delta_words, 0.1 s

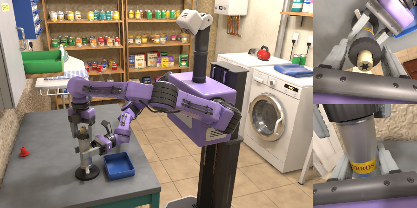R -303 605 943, -73 1 -69, -69 0 73, 50. L -290 535 955, 0 100 0, 95 0 -30, 68. Base. Camera 720, 1 38 93, 100 -1 0

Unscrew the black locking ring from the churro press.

R right 0 tipaway 0 close 10 L right 0 cw 3 B500500500
